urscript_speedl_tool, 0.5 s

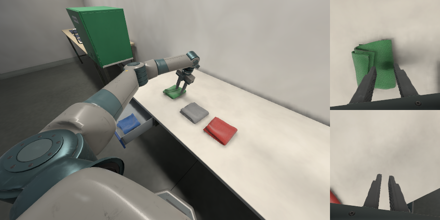R 591 363 106, 0 100 0, 6 0 -100, 18. L 110 508 704, -17 97 19, 65 26 -72, 43. Base. Head 32 46. Camera 1364, 0 72 69, 100 0 0

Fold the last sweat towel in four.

speedl(in_tool([0.000, 0.000, 0.000, 0.00, 0.00, 0.00]), a=5) # right
rq_move(220) # right
speedl(in_tool([0.000, 0.016, 0.058, 0.00, 0.01, 0.00]), a=5) # left
rq_move(169) # left
set_base([0.000, 0.000, 0.000])
set_head([0.00, 0.00])
